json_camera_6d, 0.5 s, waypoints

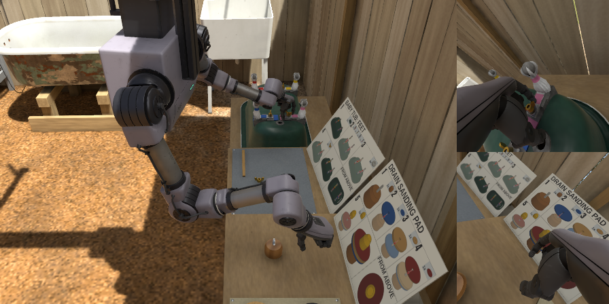R 248 270 1195, 3 80 60, 94 -23 27, 30, tips 15 15 124, 23 77 125, 5 43 74, -11 40 66, -27 38 59. L 283 -179 1969, 6 79 61, -62 51 -59, 33, tips 15 -15 124, 24 -83 126, 5 -43 74, -11 -40 66, -27 -38 59. Base. Camera 1111, -3 -80 -60
{"right": {"position": [0.248, 0.270, 1.195], "rotation": [-0.352, -0.557, 0.752, 0.935, -0.232, 0.267], "gripper": 0.030, "thumb": [0.015, 0.015, 0.124], "index": [0.023, 0.077, 0.125], "middle": [0.005, 0.043, 0.074], "ring": [-0.011, 0.040, 0.066], "little": [-0.027, 0.038, 0.059]}, "left": {"position": [0.283, -0.179, 1.969], "rotation": [0.781, 0.348, -0.519, -0.622, 0.511, -0.594], "gripper": 0.033, "thumb": [0.015, -0.015, 0.124], "index": [0.024, -0.083, 0.126], "middle": [0.005, -0.043, 0.074], "ring": [-0.011, -0.040, 0.066], "little": [-0.027, -0.038, 0.059]}, "base": [0.000, 0.000, 0.000]}

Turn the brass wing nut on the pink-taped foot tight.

{"right": {"position": [0.247, 0.270, 1.195], "rotation": [-0.353, -0.558, 0.751, 0.935, -0.232, 0.267], "gripper": 0.030, "thumb": [0.015, 0.015, 0.124], "index": [0.024, 0.077, 0.125], "middle": [0.005, 0.043, 0.074], "ring": [-0.012, 0.041, 0.065], "little": [-0.027, 0.038, 0.060]}, "left": {"position": [0.251, -0.184, 1.978], "rotation": [0.779, 0.351, -0.520, -0.625, 0.502, -0.598], "gripper": 0.030, "thumb": [0.015, -0.015, 0.124], "index": [0.023, -0.076, 0.125], "middle": [0.005, -0.043, 0.073], "ring": [-0.011, -0.040, 0.066], "little": [-0.027, -0.038, 0.059]}, "base": [0.000, 0.000, 0.000]}
